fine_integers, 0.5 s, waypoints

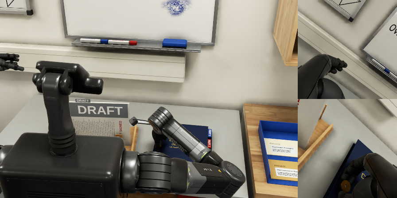R 472 -208 927, -1 0 -100, 100 0 -1, 20, tips 15 29 124, 24 64 124, 7 65 125, -10 40 60, -22 40 54. L 528 342 1251, 50 -81 -30, -85 -52 -1, 96, tips 15 12 123, 21 -106 124, 4 -106 125, -13 -107 122, -28 -104 102. Base. Camera -687 -277 1823, 86 8 -50, 9 -100 -1
47159,-20825,92732,-22231,-22133,84,2042,1468,2883,12410,2355,6377,12424,655,6473,12528,-994,4004,6015,-2180,3971,5439,52769,34156,125091,18746,-10626,13844,9600,1503,1197,12309,2111,-10566,12424,396,-10619,12530,-1255,-10690,12154,-2814,-10437,10222,0,0,0

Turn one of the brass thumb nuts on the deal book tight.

47089,-21046,92792,-8410,-30219,125,2829,1541,2540,12413,2358,6682,12430,656,7005,12519,-995,4009,6228,-2147,3971,5468,52680,34015,125172,18745,-10627,13845,9600,1500,1194,12310,2112,-10563,12425,396,-10616,12531,-1257,-10691,12154,-2815,-10435,10223,-1,-15,0
